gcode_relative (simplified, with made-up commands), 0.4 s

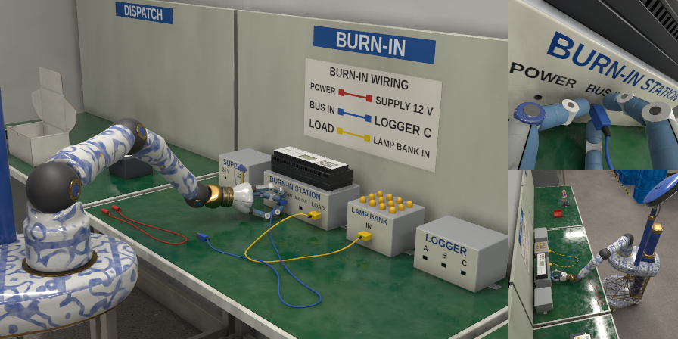R 694 403 846, 99 -3 -15, -2 -100 5, 21, tips 0 -13 143, 18 10 146, -18 11 145. Base. Camera 77 -1483 1572, 26 92 -30, 96 -28 0

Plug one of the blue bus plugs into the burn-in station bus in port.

G91 G1 X-0.2 Y0.4 Z0.1 A-1.8 B4.0 C0.2 S39.2
M100 (thumb) 0.0 -6.7 1.9
M100 (middle) -1.0 -0.5 0.4
